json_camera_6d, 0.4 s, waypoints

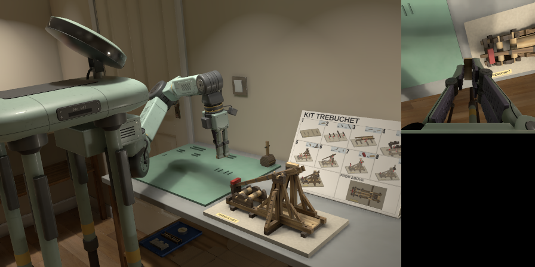R 71 62 1367, 17 93 32, 50 20 -84, 13. Base. Camera 1454, -8 -96 -28
{"arm": {"position": [0.071, 0.062, 1.367], "rotation": [0.852, -0.303, 0.426, 0.495, 0.205, -0.844], "gripper": 0.013}, "base": [0.000, 0.000, 0.000]}

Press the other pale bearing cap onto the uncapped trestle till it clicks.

{"arm": {"position": [0.129, 0.061, 1.285], "rotation": [0.981, -0.191, -0.025, 0.028, 0.275, -0.961], "gripper": 0.000}, "base": [0.000, 0.000, 0.000]}
